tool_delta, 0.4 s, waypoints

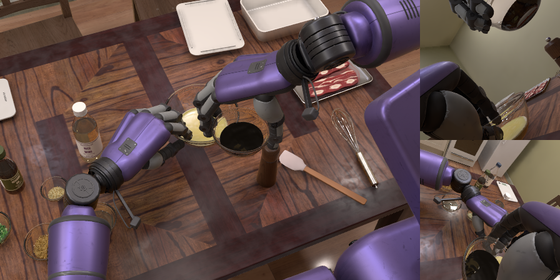R 76 1023 785, 2 100 -1, -95 2 30, 126, tips 27 7 218, 37 158 219, 7 160 219, -22 155 213, -46 152 192. L -76 1219 915, 47 67 58, -42 74 -52, 3, tips 27 -65 217, 37 -96 220, 7 -92 219, -22 -105 213, -48 -94 191. Camera 1306, 0 80 60, 100 0 0

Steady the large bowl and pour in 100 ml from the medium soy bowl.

R419548499497499497485t500517501i500490500m500493500r500500500l499506498 L500500500500500500497t501491497i499506498m500501499r500502499l500500500
